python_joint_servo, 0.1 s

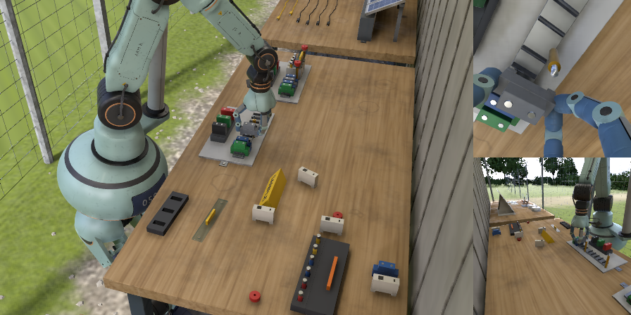R joints -48 11 123 -9 40 31, 239 287 63, -2 2 -100, 92 38 -1, 35, tips 0 -61 146, 6 5 145, -5 5 145. Torso joints 228. Base. Camera 926 -810 935, -46 65 -60, 82 57 0
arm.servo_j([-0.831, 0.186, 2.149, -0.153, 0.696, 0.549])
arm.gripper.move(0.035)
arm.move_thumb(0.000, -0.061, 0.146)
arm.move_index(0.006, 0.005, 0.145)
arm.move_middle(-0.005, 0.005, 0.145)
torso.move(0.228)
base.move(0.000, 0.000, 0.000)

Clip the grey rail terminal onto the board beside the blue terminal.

arm.servo_j([-0.822, 0.167, 2.203, -0.157, 0.663, 0.591])
arm.gripper.move(0.020)
arm.move_thumb(0.000, -0.033, 0.143)
arm.move_index(-0.011, -0.013, 0.130)
arm.move_middle(0.011, -0.012, 0.131)
